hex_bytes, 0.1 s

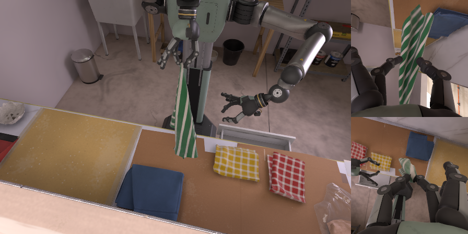R 33 503 624, -4 91 -41, -99 -9 -10, 0, tips 0 -7 145, 23 78 145, 0 7 149, -23 86 142. L 229 773 607, -79 62 3, -4 0 -100, 30, tips 0 25 145, 23 -103 129, 0 -23 147, -23 -102 129. Base. Camera 1979, 0 79 61, 100 -1 0

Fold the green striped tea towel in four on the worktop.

80480C80B800800800FF48008008008008008008008008008008008007FD80880A800800800C36800800800800800800800800800800800800783790805
